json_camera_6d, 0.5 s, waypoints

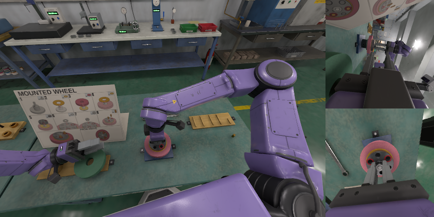R -23 138 500, 0 64 77, 12 76 -63, 18. L -269 149 470, 94 -26 22, 0 -64 -77, 32. Base. Head -14 50. Camera 584, 0 -64 -77
{"right": {"position": [-0.023, 0.138, 0.500], "rotation": [0.993, -0.091, 0.073, 0.117, 0.764, -0.634], "gripper": 0.018}, "left": {"position": [-0.269, 0.149, 0.470], "rotation": [-0.342, -0.723, 0.600, 0.001, -0.639, -0.770], "gripper": 0.032}, "base": [0.000, 0.000, 0.000], "head": [-0.251, 0.879]}

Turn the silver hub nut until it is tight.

{"right": {"position": [-0.024, 0.138, 0.500], "rotation": [0.980, -0.153, 0.125, 0.198, 0.754, -0.626], "gripper": 0.028}, "left": {"position": [-0.269, 0.149, 0.470], "rotation": [-0.342, -0.724, 0.600, 0.001, -0.638, -0.770], "gripper": 0.032}, "base": [0.000, 0.000, 0.000], "head": [-0.251, 0.879]}
